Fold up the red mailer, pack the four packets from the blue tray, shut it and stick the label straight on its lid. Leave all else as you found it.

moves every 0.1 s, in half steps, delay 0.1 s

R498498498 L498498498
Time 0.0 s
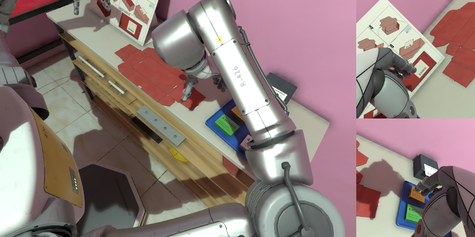C558 R524607346500600500588500548104t509490633i525612635m507613635r489613631e544574260 L421613448500600500412500452104t509510633i525388635m506387635r489387631e334618417

R498494498 L498494498
R498486498e500490502 L498486498e500486500
R501474496e500476502 L500474498e500474500
R501462496e500464502 L501462496e500464500
R498454498e500458502 L499452496e502456502
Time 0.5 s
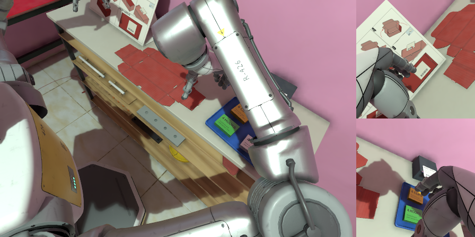C558 R524603346500600500587500548104t509490633i525612635m507613635r489613631e543572260 L422609448500600500412500452104t509510633i525388635m506387635r489387631e334615417

R498448498e497456504 L498446498e504452503
R498452498e500458502 L498450498e504456503
R500456498e500458502 L501454496e502456500
R500456498e500458502 L501456496e500456500
R499460496e500462502 L498458498e500458500
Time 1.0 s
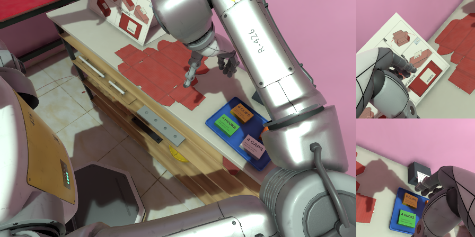C558 R524590347500600500587500548104t509490633i525612635m507613635r489613631e543560260 L422596448500600500412500452104t509510633i525388635m506387635r489387631e335603417

R499462496e502466502 L498462498e500462500
R498458498e500462502 L500456498e500458500
R498460498e500462502 L501460496e500460500
R499462496e500464502 L499462496e500462500
R501460496e500464502 L498460498e500462500
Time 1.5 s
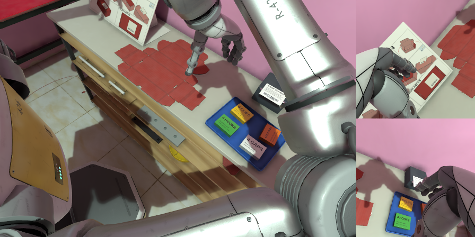C558 R524580346500600500587500548104t509490633i525612635m507613635r489613631e543549260 L422586447500600500412500452104t509510633i525388635m506387635r489387631e335593417

R500460498e500464502 L498458498e502460500
R498462498e500464502 L499460496e502462500
R498466498e502466502 L499464496e500464500
R499460496e502462502 L500460498e500460500
R499460496e502460502 L500458498e500458500
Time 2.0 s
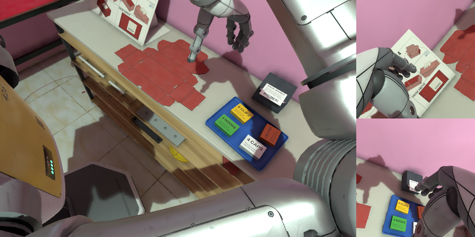C558 R524570347500600500587500548104t509490633i525612635m507613635r489613631e543539260 L421576448500600500412500452104t509510633i525388635m506387635r489387631e335583417

R499466496e502464502 L498466498e498462498
R500478498e502478502 L499478496e498476498
hold
hold
hold
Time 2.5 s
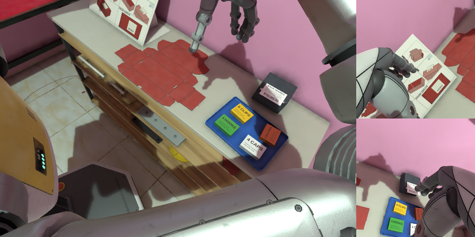C558 R524564346500600500587500548104t509490633i525612635m507613635r489613631e544531260 L422570447500600500412500452104t509510633i525388635m506387635r489387631e334575416

hold
hold
B497500505
B489500518
B479499535
R489494494 B469498550
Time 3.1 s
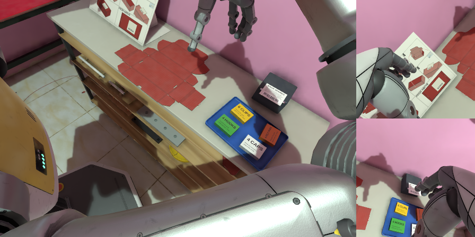C558 R522564348499600500586501550104t509490633i525612635m507613635r489613631e542531262 L417570447499600500414499450104t509510633i525388635m506387635r489387631e330575414

B463497560
B460496565
B460496565
B464497559
B471498548
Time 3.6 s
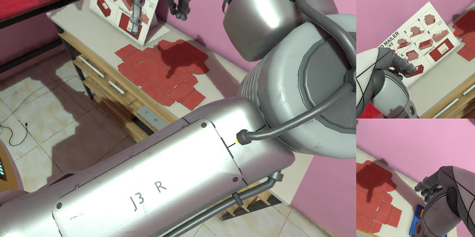C558 R487563360500600500573500568104t509490633i525612635m507613635r489613631e527531280 L363570433500600500427500432104t509510633i525388635m506387635r489387631e287575382

B480499534
B490500517
L504498501
hold
hold
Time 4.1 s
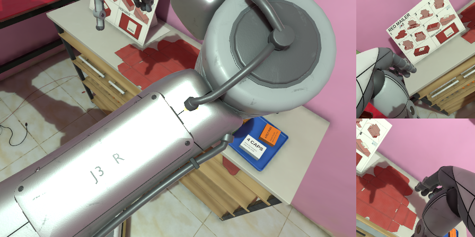C558 R470564363500600500566500575104t509490633i525612635m507613635r489613631e519531288 L340570423500600500434500425104t509510633i525388635m506387635r489387631e269575364

hold
hold
hold
hold
hold
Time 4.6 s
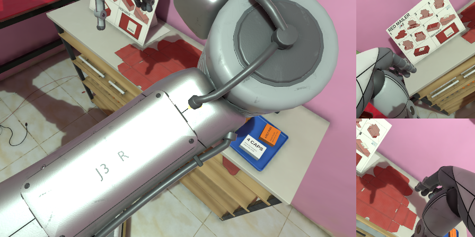C558 R470564363500600500566500575104t509490633i525612635m507613635r489613631e519531288 L340570423500600500434500425104t509510633i525388635m506387635r489387631e269575364

hold
hold
R496500497
R492504499501498506500
R482512501500496514500e504514503
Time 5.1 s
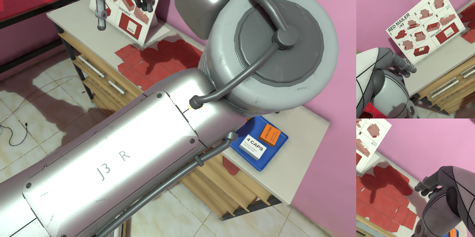C558 R471564363500600500566500575104t509490633i525612635m507613635r489613631e519531288 L340570423500600500434500425104t509510633i525388635m506387635r489387631e269575364

R469520503499494522500e503518505
R457526504499494530500e505526505
R445528504500494540500e509540505
R434526506501494549500e509544505
R424522505499496559500e509552505
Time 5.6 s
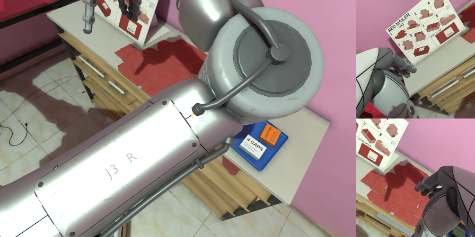C558 R460570365477597499560515579104t509490633i525612635m507613635r489613631e520537289 L340570423500600500434500425104t509510633i525388635m506387635r489387631e269575364

R415512503498498568500e512558502
R410498504496502578500e512570502
R412482509493508588500e510576502
R423462514491514596500e509580497
R442442521486520603500e507590495
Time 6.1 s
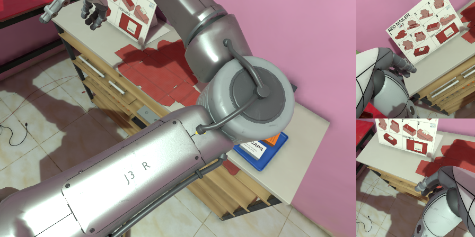C558 R435570367423563496538551577104t509490633i525612635m507613635r489613631e523553290 L340570423500600500434500425104t509510633i525388635m506387635r489387631e269575364

R469424534481526610500e505594491
R505416549476534618500e502598486
R548420568471542621500e499608480
R594436583465546624500e493610477
R641470595456552627500e488612474
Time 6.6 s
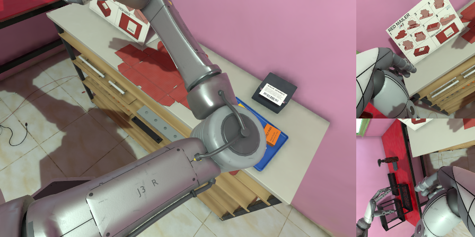C558 R430547380407470519487578561104t509490633i525612635m506613635r489613631e524576287 L340569423500600500434500425104t509510633i525388635m506387635r489387631e269575364

R683516599450558628500e483612469
R710574593446562629500e477610464
R723634579438564628500e474606462
R706666556433560635500e472586469
R653634532440546641500e477550490
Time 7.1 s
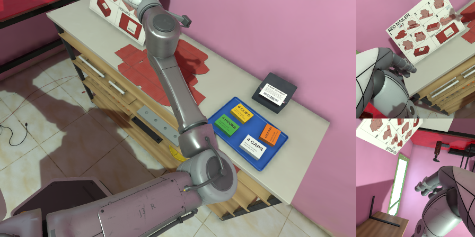C558 R482556407503434575432554550104t509490633i525612635m506613635r489613631e520603278 L340570423500600500434500425104t509510633i525388635m506387635r489387631e269575364

R595584515456532639500e485518508
R552562506465526634500e491500517
R532558501470526629500e493494519
R517560495471528623500e493494519
R512568486470534617500e489500519
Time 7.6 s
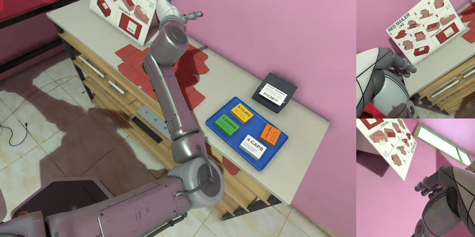C558 R510586413561519577427479564104t509490633i525612635m507613635r489613631e516609279 L340570423500600500434500425104t509510633i525388635m506387635r489387631e269575364

R527582472466544604500e486510514
R551598455462552579500e481522507
R560602438459554558500e479526503
R553588431462552551500e484522502
R539566431466552549500e491510503
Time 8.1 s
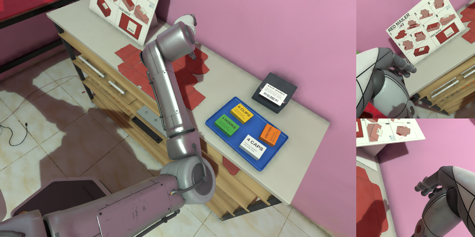C558 R519612403539584537491464593104t509490633i525612635m507613635r489613631e512613281 L340570423500600500434500425104t509510633i525388635m506387635r489387631e269575364

R524544435471552546500e499498506
R516530438474550540500e501492506
R513522443476544535500e503490507
R510516451479538529500e503490507
R505510456482534524500e501492506
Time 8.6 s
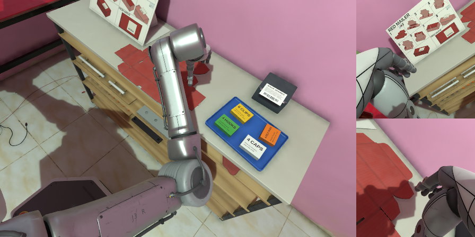C558 R524626384508600501543496590104t509490633i525612635m507613635r489613631e512614281 L340570423500600500434500425104t509510633i525388635m506387635r489387631e269575364

R503506464485528518500e501494506
R502504472488520512500e501494504
R501502480493514507500
R502498488495508503500
R501498494
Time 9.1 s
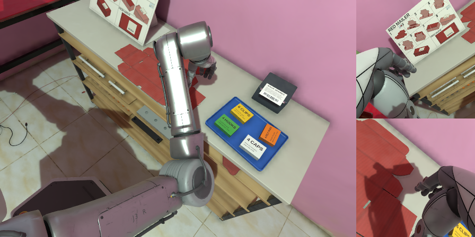C558 R524629376491599489562514577104t509490633i525612635m507613635r489613631e512613281 L340569423500600500434500425104t509510633i525388635m506387635r489387631e269575364

R501498496
hold
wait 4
R499496496
hold
hold
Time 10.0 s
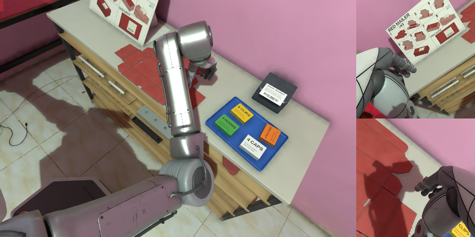C558 R524629375490599488563515576104t509490633i525612635m507613635r489613631e512613281 L340570423500600500434500425104t509510633i525388635m506387635r489387631e269575364

hold
L500500498
L499504504498498498500
L498516514497494495500e507520507
R500498498 L496530524495490493500e516536515
L499544534493488491500e522550517
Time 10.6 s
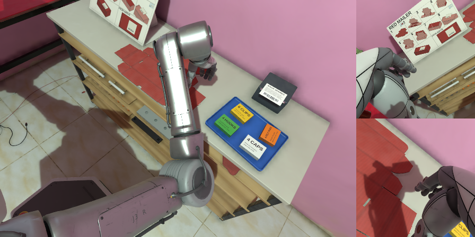C558 R524629375490599488563515576104t509490633i525612635m507613635r489613631e512613281 L340572426502600498436500423104t509510633i525388635m506387635r489387631e269577365

L507560546490488488500e527560520
L518576551488486488500e540570528
L536590556486486488500e553578534
L560600556483488489500e569584541
L587610554483490491500e586584548
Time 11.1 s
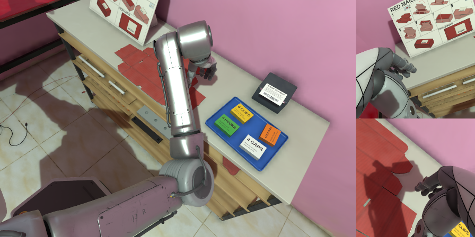C558 R524628375490599488563515576104t509490633i525612635m507613635r489613631e512613281 L346592439514598486446496416104t509510633i525388635m506387635r489387631e278594371

L614612548484494496500e603582552
L644608538486500500500e621574555
L668596524490504502500e633562555
L689582509493508505500e644550552
L697564494498512510500e648534549
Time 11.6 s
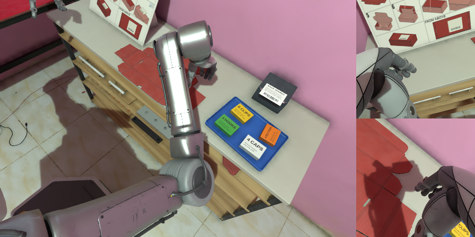C558 R524629375490599488563515576104t509490633i525612635m507613635r489613631e512613281 L382621449515595471447483417104t509510633i525388635m506387635r489387631e307614385

L699544480504514513500e649518543
L693526467510516514500
L678512459514516512500
L658500458517516511500
L634492458519514511500
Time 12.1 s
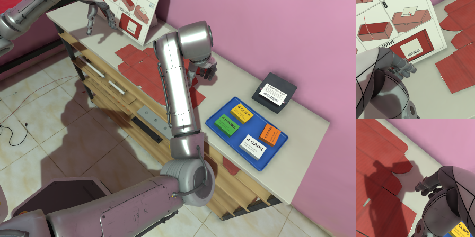C558 R524629375490599488563515576104t509490633i525612635m507613635r489613631e512614281 L432631443498597475438480424104t509510633i525388635m506387635r489387631e345617396

L609488460517512509500
L582488466513510506500e564482504
L552490476510506503500e542484502
L524492488506502501500e522492501
hold
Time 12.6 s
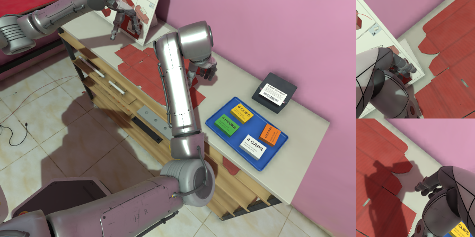C558 R524629375490599488563515576104t509490633i525612635m507613635r489613631e512613281 L454629435489599487433483427104t509510633i525388635m506387635r489387631e366613397

L500496498
hold
L500498498
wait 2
L499496496
hold
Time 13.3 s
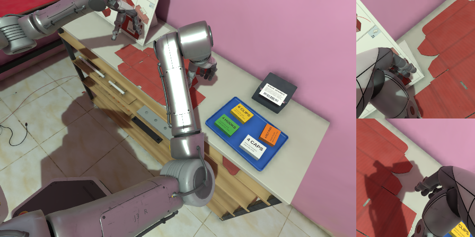C558 R524629375490599488563515576104t509490633i525612635m507613635r489613631e512614281 L455629435490599488433484427104t509510633i525388635m506387635r489387631e367612397

hold
L498498498
hold
R498500498t500501500i500499500m500499500r500499500 L498500498t500499500i500501500m500501500r500501500
R500522498t500503501i500497501m500499500r500496500 L498522498t500497501i500503501m500501500r500504500
R502552500t500507502i500496501m500497500 L498550498t500493502i500504501m500503500
R502562502t500502500i500499500m500499500r500499500 L498562498t500498500i500502500m500501500r500501500
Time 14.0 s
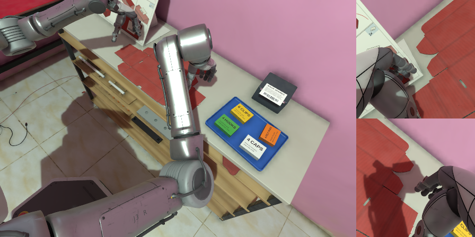C558 R524632375490599488563515576103t509492634i525611635m506612635r489611631e512614281 L455632435490599488433484427104t509508634i525389635m506388635r489389631e367613397

R500556500t500501500i500499500r500499500 L498556498r500501500
R500542498t500505501i500498501m500498501 L498542498t500495501i500502501m500502501
R501534496t500499500i500499500m500499500r500499500 L499532496t500501500i501500500m500501500
R498522498t500501500i500499500 L498522498i500501500m500502500
R496514497t500504500i500498500m500499499 L498514498i500500499
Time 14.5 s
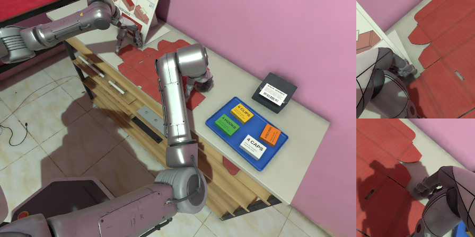C558 R524645375490599488563516576096t510496635i525607636m506609636r489609631e509620278 L455645435490599488433484427096t510504635i525393636m506391636r489391631e364620393

R493506491t500510501i500495501m500498500 L493506491i500495498
R488500484t500497499i500501499m500499500 L486502484
R478500472i500503499 L478500474i500492497
R469500463500500502500 L471500465i500492497
R463500454e499518469 L464500456i500492497
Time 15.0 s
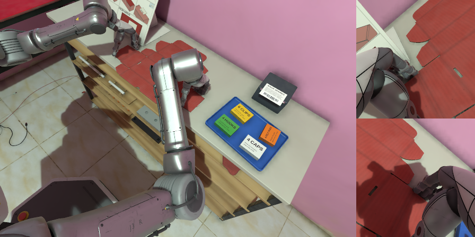C558 R521646371490599489563515576097t510495634i525608635m506609635r489609631e508623275 L451646431490599488433485427099t509506634i525393636m506390635r489391631e361622392

R459500451 L461500453i501495497m500502500
R471500465 L471500467i501497499
R488500484 L488500486
R498500498
L500500498i500497498
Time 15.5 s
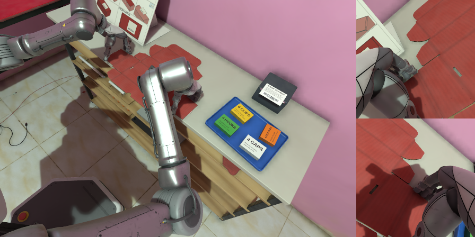C558 R514646363490599489563515576099t509494634i525609635m507609635r489609631e507628268 L445646424490599488433485427099t509506634i525391636m506392635r489391631e354626389

L499498496i500498499m500499501
R502488500 L503484496i500497499
R505474505 L509464497
R509466509500502502500 L514462490
R513466510501502504500 L519474481i500498499
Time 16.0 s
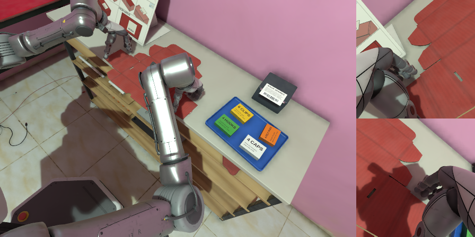C558 R515643364489599489563516576098t509494634i525609635m506609635r489609631e508626269 L446642424490599488433484427099t509506634i525392636m506391636r489391631e355625390

R522466516509504518500 L535490457502502498500
R535468520515506533500 L555496432505500497500
R547472523521510546500 L573498406507500495500i500496498m500500499
R555472527528514555500 L584498389509500493500
R555474527531516561500 L587500384509500493500e576520463
